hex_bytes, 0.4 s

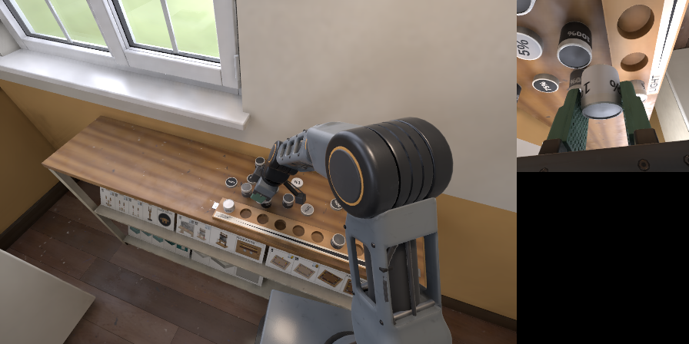R 6 621 435, -32 94 12, -34 0 -94, 34. Base. Camera 718, 0 77 64, 100 0 0

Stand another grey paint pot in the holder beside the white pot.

6FA984904800800800BF8800800800
